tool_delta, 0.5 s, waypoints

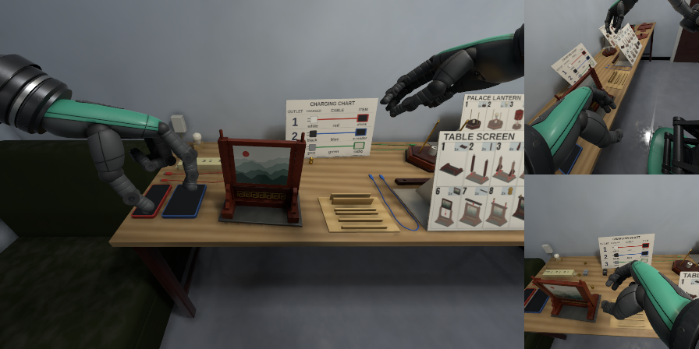R 236 107 338, -62 77 16, 25 -1 97, 28, tips 15 25 125, 24 68 126, 6 68 125, -10 41 66, -22 39 59. L -128 173 184, 30 92 -25, -74 6 -67, 42, tips 15 -19 124, 24 -76 126, 6 -75 125, -10 -40 66, -22 -39 59. Base. Head 0 30. Camera 1296, 0 62 79, 100 0 0

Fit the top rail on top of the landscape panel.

R494497506500500500501t500500500i500500500m500500500r500500500l500500500 L498502510501499500499t500500500r500500500l500500500 B500500500
